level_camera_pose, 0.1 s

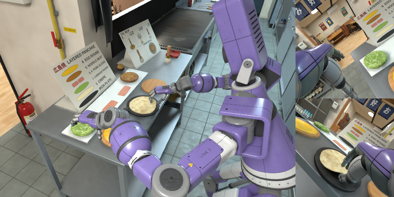R 52 787 1004, -42 91 2, -91 -42 6, 21, tips 15 29 124, 21 65 125, 4 65 125, -13 65 121. L -236 634 622, -30 94 16, 83 34 -45, 96, tips 15 12 123, 21 -106 124, 4 -106 125, -13 -107 122. Base. Camera 824, 1 60 80, 100 -2 0
R513697501458591502409458506021t500500500i500500500m500500500r500500500 L441659406470594516583534455096t500500500i500500500m500500500r500500500 B500500500

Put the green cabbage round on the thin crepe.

R515696501458591502409458506028t500496500i500504500m500504500r500504500 L441658406
